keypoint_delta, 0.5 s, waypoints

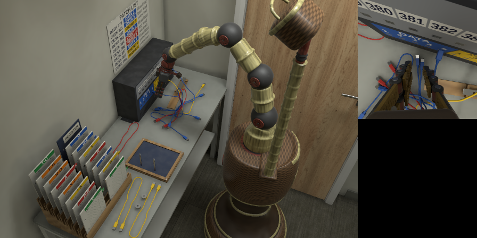R -117 1361 1583, -25 97 4, 10 -1 100, 24. Camera 2308, 0 71 71, 100 0 0

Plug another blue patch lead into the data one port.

R503532497515502507513503489
